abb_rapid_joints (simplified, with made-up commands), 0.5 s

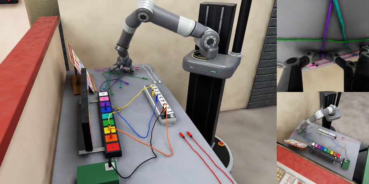R joints 52 61 -39 99 5 26 -10, 16 -609 808, -44 -21 -87, 22 -97 13, 5, tips 0 -16 158, 30 117 164, 0 12 161, -30 116 165. Torso joints 780. Base. Camera 1370 367 1535, -74 -47 -48, -53 85 -1
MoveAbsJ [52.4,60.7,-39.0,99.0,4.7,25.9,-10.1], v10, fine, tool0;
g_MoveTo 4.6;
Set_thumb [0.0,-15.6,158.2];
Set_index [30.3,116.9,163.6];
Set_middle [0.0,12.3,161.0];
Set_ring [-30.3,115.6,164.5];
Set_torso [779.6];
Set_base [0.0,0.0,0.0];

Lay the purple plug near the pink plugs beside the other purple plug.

MoveAbsJ [52.0,59.5,-39.5,99.4,4.2,26.7,-10.5], v30, fine, tool0;
g_MoveTo 0.0;
Set_thumb [0.0,-6.6,153.3];
Set_index [30.3,105.4,171.6];
Set_middle [0.0,-1.8,153.0];
Set_ring [-30.3,103.8,172.3];
Set_base [-0.1,0.0,0.0];
